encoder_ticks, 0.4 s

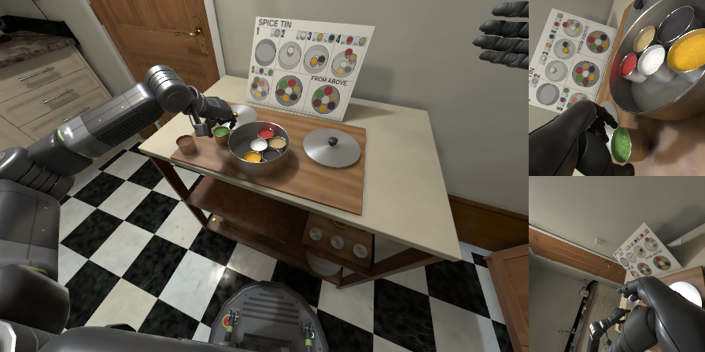R joints 54 59 6 103 -61 71 -97, 444 -277 380, -8 99 11, 96 10 -27, 96, tips 15 -12 123, 21 106 124, 4 106 125, -13 107 122, -28 104 102. L joints 84 50 -67 101 66 -65 -6, 592 216 60, 26 23 -94, -67 75 0, 39, tips 15 -10 124, 15 -84 125, 6 -44 74, -10 -40 66, -21 -39 59. Torso joints 202. Camera 140 9 429, 60 9 -79, 12 -99 -2
2660,2721,2114,3220,1350,2851,944,96,15,-12,123,21,106,124,4,106,125,-13,107,122,-28,104,102,3004,2621,1284,3194,2796,1304,1985,39,15,-10,124,15,-84,125,6,-44,74,-10,-40,66,-21,-39,59,202

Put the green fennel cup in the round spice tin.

2660,2721,2114,3220,1351,2851,944,96,15,-12,123,21,106,124,4,106,125,-13,107,122,-28,104,102,2996,2623,1282,3196,2789,1311,1986,17,16,-21,123,16,-70,125,6,-44,72,-10,-40,64,-21,-39,58,202
